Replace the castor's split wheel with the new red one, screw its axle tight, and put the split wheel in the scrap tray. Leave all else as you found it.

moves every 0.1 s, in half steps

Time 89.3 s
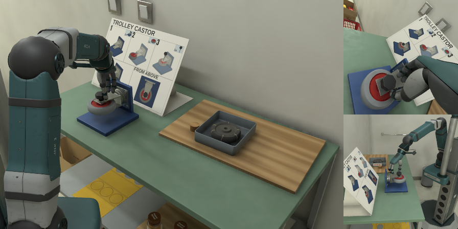C532 R444641520500600499512501599035t513520625i521572626m504568624e433565406

R436496504502488500500
R433500508502488500500t509502500i500502500
R453502479500492500500t510507499
R483500441t504505499
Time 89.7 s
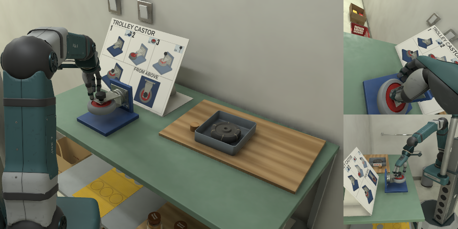C532 R431641519500600500504500600038t516519624i521573626m504573625e431564405

R521496451500506500500t500501500
R549500491500510500500t498496501i500504500m500503500
R547502519498508500500t498496500m499495498
R538502526t499497500
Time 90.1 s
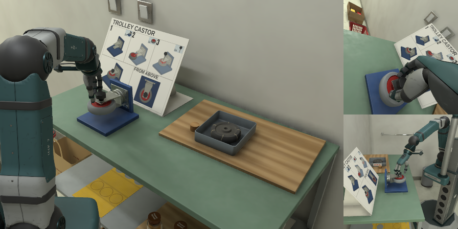C532 R436640515500600500507500600045t516518625i521576626m506581626e431563402

R519502519500504500500m498494499
Rm499498500
R502498500m499500500
Rm500501500
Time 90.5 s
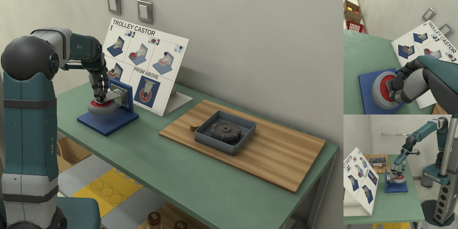C532 R438641518500600500509500600044t515517624i521577626m504576625e432564404

R500500500500500500500
hold
R500500500500498498500
R500500500500494496500
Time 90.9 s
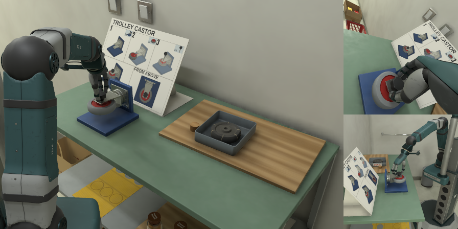C532 R438641518501600500508500600045t515517624i521577626m504577625e432564404

R498500500500490494500
R498500500501484490500
R498500500501480486500
R496500500501476484500
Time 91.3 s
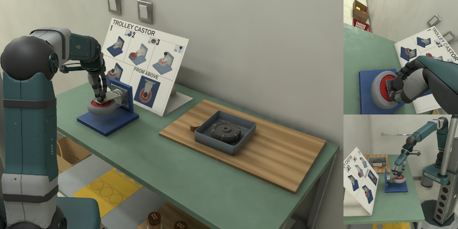C532 R438641518508600501497499600045t515517624i521577626m504577625e432564404

R496500498501478484500
R496500498501480486500
R498500500501484488500
R498500500500488492500
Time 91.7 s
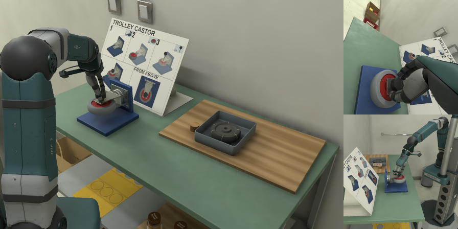C532 R438641518519598504482500598045t515517624i521577626m504577625e431563404

R500500500500494496500
hold
hold
Rt500505500i500494500m500495500
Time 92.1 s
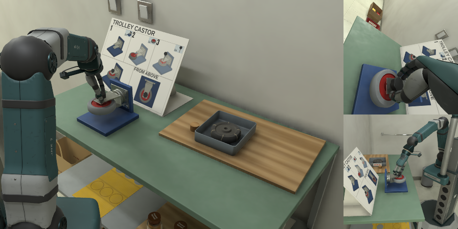C532 R438641518521598504479500598044t515517624i521577626m504577625e431563404

hold
Rt500505500i500494500
Rt500504500i500494500m500495500
Rt500499500i500494500
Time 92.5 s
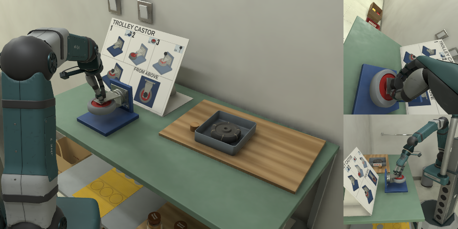C532 R438641518521598504479500598034t515521625i521570626m504570625e431563404

Ri500498500m500495500
Rm500495500
R500500498m500495500
Rt500507499i500493498m500499499
Rt501520496i500484496m500495498
Rt503532490i499477492m500491496
Rt503533489i499476492m501489496
Rt503533488i499475491m501488495
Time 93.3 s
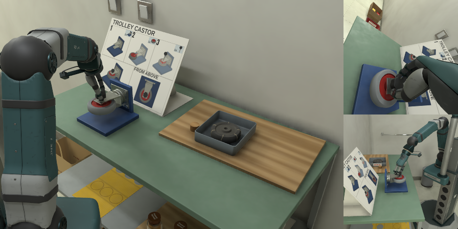C532 R438641518521598504479500598029t515523624i521567626m504567625e431563403

R500500500500504502500m501488496
R500500500500510506500
R502500500499516512500
R502500500497522516500
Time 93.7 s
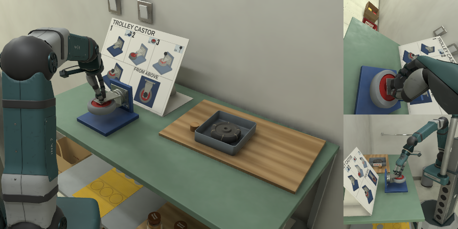C532 R438641518516599503486499599028t514523624i523566626m504567625e431563404

R504500500497526520500
R504500500499530520500t507533488
R506500498501530520500
R506500498503530520500t511534488
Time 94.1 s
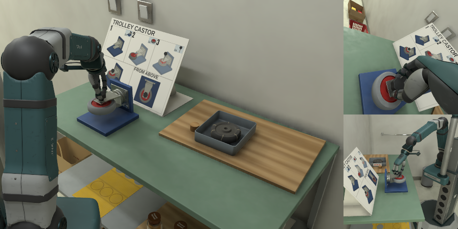C532 R438641518501600500507500600028t509523624i523565625m504567625e432564404

R506498498503530520500
R506498498503530520500t515533488m500487495
R508500498505528520500t517533488
R508500496505526518500t520533488
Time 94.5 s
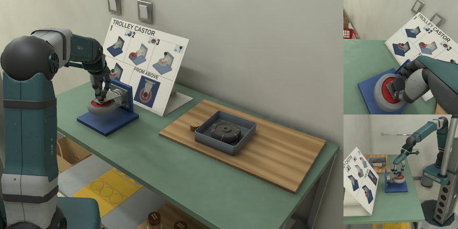C532 R438641518487599504527500596027t504524623i524564625m505568625e432563403

R508500496503520514500
R508500498503514510500t515525493i497484494m500488496
Rt506508499i498495498m500495499
Rt500498500i500501500m500501500
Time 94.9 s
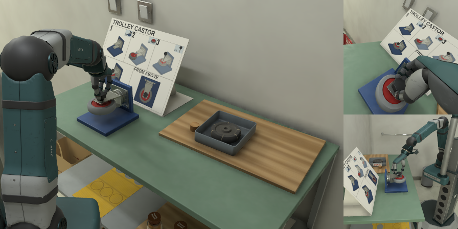C532 R438641518481598508536500593027t503524622i524564625m505569625e432563402

R508500498500504502500t501496500i500504500m500503500
R506500496t501495500i500505500m500505500
Rt507492501i500513500m500510500
Rt508494501i499513499m499506500
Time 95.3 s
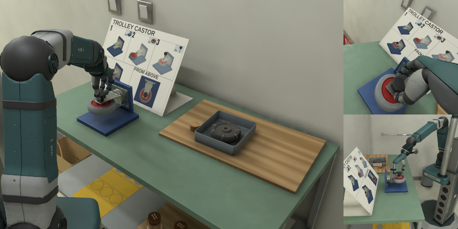C532 R438641518480598508538500593039t505519623i524571626m505575625e432563402

Rt508497501i497508499m499502500
Rt505501501i497501500
Rt503501501
hold
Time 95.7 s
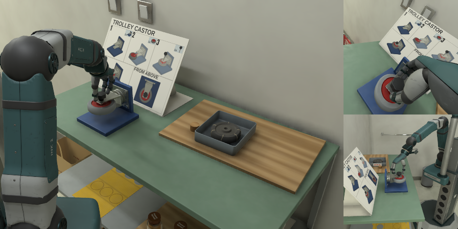C532 R439641518480598508538500593046t514516624i521578626m504577625e432563402

Rt502501500i500499500
hold
R500498500t501494500i500506500m500506500
R500484500t500487500i500512500m500513500
R500466498t500488500
R503444490500496496500
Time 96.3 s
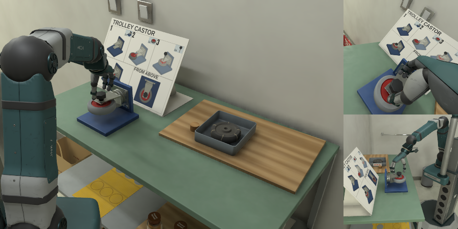C532 R439637518480598508538500593065t515507624i521587626m504587625e432562401

R505430478498490492500
R510436459495484486500
R515448445493478482500
R515458443493478480500
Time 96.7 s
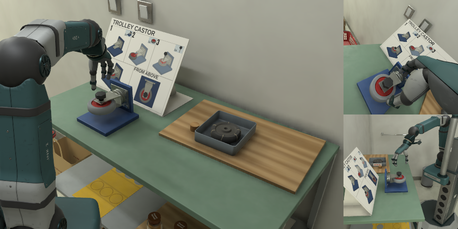C532 R441624509490599504527499596070t515504624i521589625m504590625e432560392

R513464451495480482500
R510476465497484488500
R507486476496490492500
R505492488
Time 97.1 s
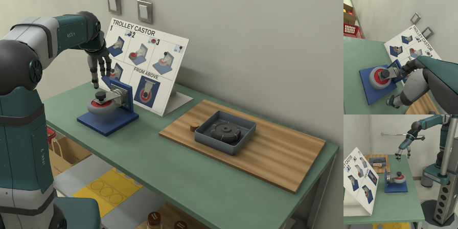C532 R444618501500600501515499599070t515504624i521589625m504590625e431559384

hold
hold
hold
hold
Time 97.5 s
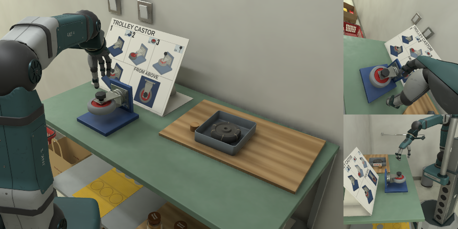C532 R444618500500600500515500599070t515504624i521589625m504590625e431559384

hold
hold
hold
hold
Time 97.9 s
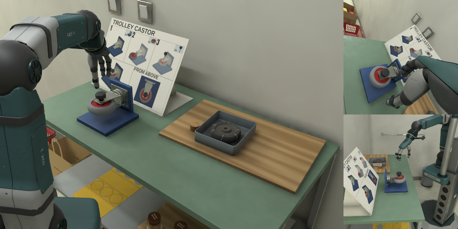C532 R444618500500600500515500599070t515504624i521589625m504590625e431559384

done
